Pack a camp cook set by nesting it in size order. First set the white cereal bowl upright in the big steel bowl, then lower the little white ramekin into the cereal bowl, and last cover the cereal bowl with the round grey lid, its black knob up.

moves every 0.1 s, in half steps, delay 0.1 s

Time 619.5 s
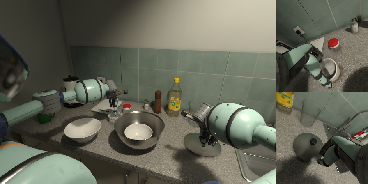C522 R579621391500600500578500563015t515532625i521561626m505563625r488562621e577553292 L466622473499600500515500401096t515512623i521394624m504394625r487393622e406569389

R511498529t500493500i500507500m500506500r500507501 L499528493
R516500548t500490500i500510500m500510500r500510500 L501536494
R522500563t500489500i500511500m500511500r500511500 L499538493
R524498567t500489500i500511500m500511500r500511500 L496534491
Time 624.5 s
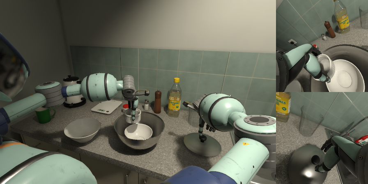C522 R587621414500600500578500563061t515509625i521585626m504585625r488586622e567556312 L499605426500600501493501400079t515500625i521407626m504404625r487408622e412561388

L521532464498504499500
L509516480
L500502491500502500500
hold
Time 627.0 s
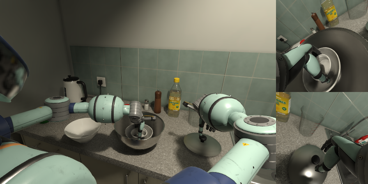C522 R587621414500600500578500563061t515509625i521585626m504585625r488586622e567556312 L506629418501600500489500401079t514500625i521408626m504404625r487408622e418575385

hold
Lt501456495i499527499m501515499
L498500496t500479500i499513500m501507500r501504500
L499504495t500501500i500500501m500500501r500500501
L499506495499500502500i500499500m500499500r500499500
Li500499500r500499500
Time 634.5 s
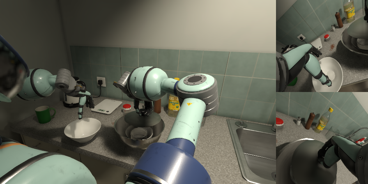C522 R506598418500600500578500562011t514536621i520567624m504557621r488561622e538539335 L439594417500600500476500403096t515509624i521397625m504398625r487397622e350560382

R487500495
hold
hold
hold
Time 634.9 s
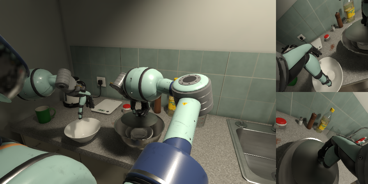C522 R502599419500600500578500562011t514536621i520567624m504557621r488561622e535540336 L439594417500600500476500403096t515509624i521397625m504398625r487397622e350560382

hold
R496518495
R495540493
R496556491
R497556494 L499498497
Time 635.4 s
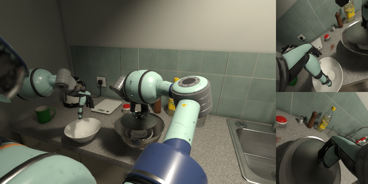C522 R502604418500600500578500563011t514536621i520567624m504557621r488561622e536542337 L439594417500600500476500403096t515509624i521397625m504398625r487397622e350560382

R496550495
R498538496
R499526495
R499516495t503526489m501493495
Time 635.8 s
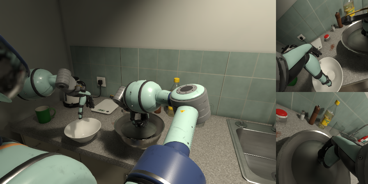C522 R501615418500600500578500563011t514536621i520567624m504557621r488561622e535547338 L439594417500600500476500403096t515509624i521397625m504398625r487397622e350560382

R500508496
hold
hold
hold
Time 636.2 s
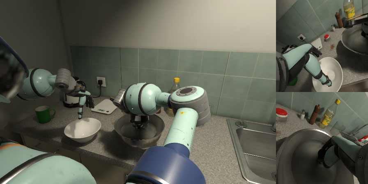C522 R501617418500600502578499562011t514535622i520567624m504556621r488561622e536549339 L439594417500600500476500403096t515509624i521397625m504398625r487397622e350560382

R500498496500500500500 L499498497
hold
hold
hold
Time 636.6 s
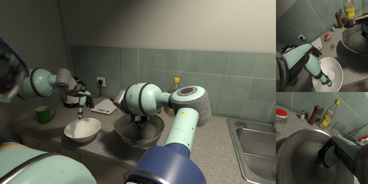C522 R501617418500600503578498562011t514535622i520567624m504556621r488561622e536548338 L439594417500600500476500403096t515509624i521397625m504398625r487397622e350560382

R499498497500500500500
hold
hold
hold
hold
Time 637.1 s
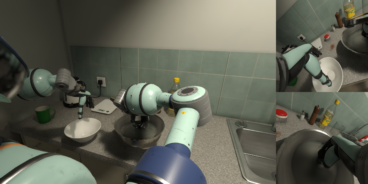C522 R502617418500600503578498562011t514535622i520567624m504556621r488561622e536548338 L439594417500600500476500403096t515509624i521397625m504398625r487397622e350560382

R500498496500500500500
hold
hold
Rt505527489i500473490
Rt504525490i500475491
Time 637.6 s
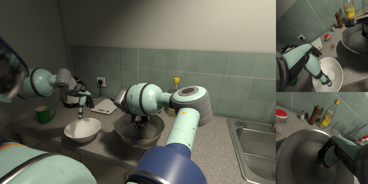C522 R502617418500600503578498563011t514535622i520567624m504556621r488561622e537548338 L439594417500600500476500403096t515509624i521397625m504398625r487397622e350560382

Rt502511496i499489497m500497498
Rt500500499i497501501m500501501
Rt500499500r500501500
Ri499502500m500502500
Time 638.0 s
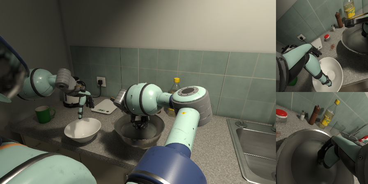C522 R502617418500600503578498563014t513533622i522567624m504557621r488561622e537548338 L439594417500600500476500403096t515509624i521397625m504398625r487397622e350560382

Rt501501500i499501500m500502500r500502500
Rt501501500i499502500m500503500r500503500
Rt501494500i499506500m500509501r500507500
Rt501487501i499513500m500517502r500511500
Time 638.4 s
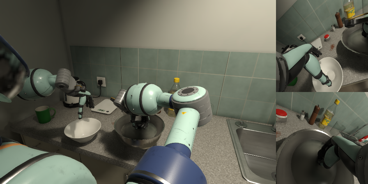C522 R502617418500600503578498563018t513531622i520569625m504560621r488564622e537548338 L439594417500600500476500403096t515509624i521397625m504398625r487397622e350560382

Rt502480501i500518500m500521503r500515500
Rt501487502i501510501
Rt501494501i501502501m500506502
Ri501496501m500500501
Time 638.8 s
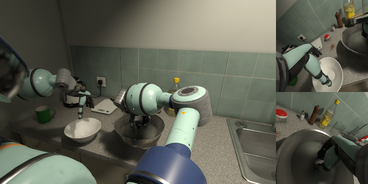C522 R502617418500600503578498562054t515514624i521585625m504581624r488579622e537548338 L439594417500600500476500403096t515509624i521397625m504398625r487397622e350560382

Ri500496500
Ri500497499
R498500496498500499500i500497499
R496502495496500500500
R496502495496500500500
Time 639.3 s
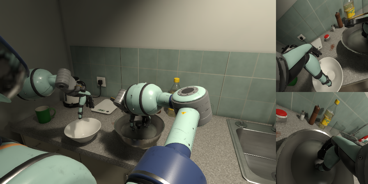C522 R502617418500600503578498563051t515514624i521580625m504580625r488580622e536548338 L439594417500600500476500403096t515509624i521397625m504398625r487397622e350560382

R498500496
Rm501499500
Rm501498500
hold
R498498496
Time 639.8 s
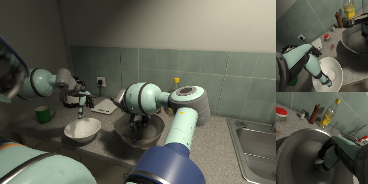C522 R502617418500600501578499563050t515514624i521579625m504579625r488580622e536548339 L439594417500600500476500403096t515509624i521397625m504398625r487397622e350560382

Rt500499500i500501500m500500501r500501500
R498484496t500496500i500505500m500504500r500505500
R499464495t500492500i500508500m500510500r500508500
R499438486t500489500i500511500m500512499r500510500
R499416474t500488500i500511500m500512500r500511500
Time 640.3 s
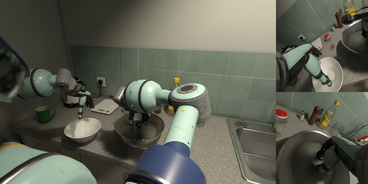C522 R501612417500600500578500563061t515509624i521585625m504585625r488586622e536547338 L439594417500600500476500403096t515509624i521397625m504398625r487397622e350560382

R497406464t500488500i500511500m500511500r500511500
R495404456t500489500i500510500m500510500r500511500
R497416445t500489499i500508500m500510500r500511500
R495434435t500492499i500506500m500509500r500509500
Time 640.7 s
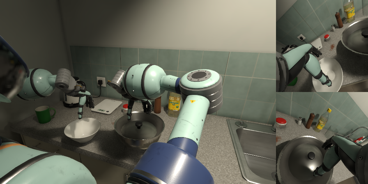C522 R501592410500600501578499563090t515494624i521599625m504599625r488600622e539536333 L439594417500600500476500403096t515509624i521397625m504398625r487397622e350560382

R496458438t500495499i500505499
R498480451
R499494469
Ri500503499
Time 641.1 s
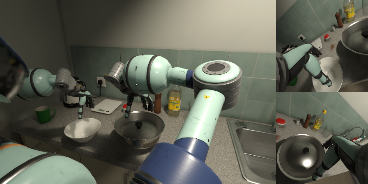C522 R501585398500600501578499563096t515488623i521602625m504606625r488607622e544530327 L439594417500600500476500403096t515509624i521397625m504398625r487397622e350560382

hold
hold
hold
hold
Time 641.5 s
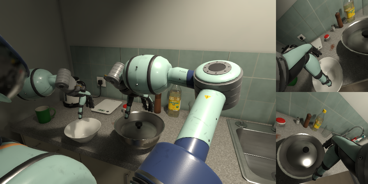C522 R501585398500600501578499563096t515488623i521604625m504606625r488607622e545529326 L439594417500600500476500403096t515509624i521397625m504398625r487397622e350560382

R498498496
hold
hold
hold
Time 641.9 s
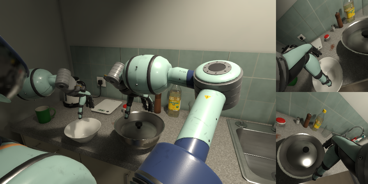C522 R501585398500600501578499563096t515488623i521604625m504606625r488607622e545529326 L439594417500600500476500403096t515509624i521397625m504398625r487397622e350560382

hold
hold
hold
hold
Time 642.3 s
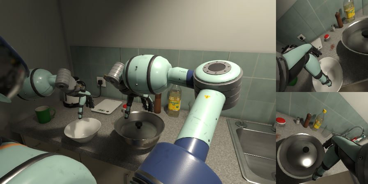C522 R501585398500600500578499562096t515488623i521604625m504606625r488607622e545529326 L439594417500600500476500403096t515509624i521397625m504398625r487397622e350560382

done
